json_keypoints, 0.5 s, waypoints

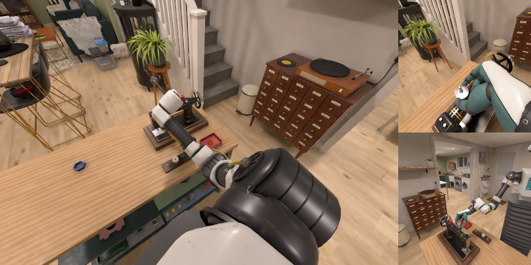R 599 -434 237, 70 12 -71, 17 -99 0, 18, tips 15 22 124, 15 66 126, 7 43 69, -10 41 61, -22 40 55. Base. Head -49 49. Camera 44 -64 731, 43 -50 -76, -76 -65 0
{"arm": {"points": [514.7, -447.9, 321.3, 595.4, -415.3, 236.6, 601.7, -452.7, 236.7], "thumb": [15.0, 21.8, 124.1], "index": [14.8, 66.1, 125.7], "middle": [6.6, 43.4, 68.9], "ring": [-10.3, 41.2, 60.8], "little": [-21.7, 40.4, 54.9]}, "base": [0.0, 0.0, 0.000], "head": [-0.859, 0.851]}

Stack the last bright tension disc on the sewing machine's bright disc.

{"arm": {"points": [514.6, -447.9, 308.3, 596.6, -422.5, 223.7, 600.5, -445.5, 223.7], "thumb": [15.3, 26.5, 124.2], "index": [15.7, 62.2, 124.3], "middle": [6.5, 43.4, 69.2], "ring": [-10.5, 41.4, 60.7], "little": [-21.3, 40.5, 54.9]}, "base": [-0.1, 0.0, 0.000]}
